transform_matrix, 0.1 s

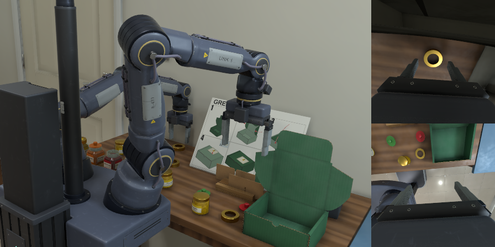R 230 -399 292, 0 0 -100, 0 -100 0, 110. L 685 150 53, 0 0 -100, 2 -100 0, 76. Base. Camera -708 -857 686, 78 54 -31, 58 -81 4
right matrix: 1.000 -0.001 -0.001 0.230 -0.001 -1.000 0.001 -0.399 -0.001 -0.001 -1.000 0.292; gripper: 0.110
left matrix: 1.000 0.023 0.000 0.685 0.023 -1.000 0.003 0.150 0.000 -0.003 -1.000 0.053; gripper: 0.076
base: 0.000 0.000 0.000

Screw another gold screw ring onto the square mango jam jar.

right matrix: 1.000 -0.001 0.000 0.230 -0.001 -1.000 0.000 -0.399 0.000 0.000 -1.000 0.292
left matrix: 1.000 0.023 0.000 0.685 0.023 -1.000 0.003 0.150 0.000 -0.003 -1.000 0.051
